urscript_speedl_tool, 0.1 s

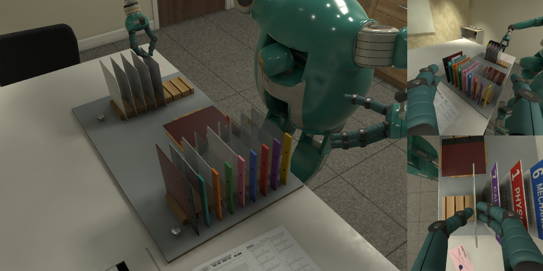R -217 728 1271, 28 89 -37, -84 4 -55, 6, tips 0 -12 145, 12 11 147, -12 11 146. L 312 545 657, -87 27 40, 39 -9 91, 126, tips 0 75 145, 12 -74 147, -12 -74 147. Base. Camera 947, 0 67 74, 100 0 0

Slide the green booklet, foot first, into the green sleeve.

speedl(in_tool([-0.006, 0.003, 0.004, 0.00, 0.00, 0.00]), a=5) # right
rq_move(255) # right
set_thumb([0.000, 0.015, 0.000]) # right
set_index([0.000, -0.022, -0.005]) # right
set_middle([0.000, -0.015, 0.000]) # right
speedl(in_tool([0.000, 0.000, 0.000, 0.00, 0.00, 0.00]), a=5) # left
rq_move(0) # left
set_thumb([0.000, 0.000, 0.000]) # left
set_index([0.000, 0.000, 0.000]) # left
set_middle([0.000, 0.000, 0.000]) # left
set_base([0.000, 0.000, 0.00])
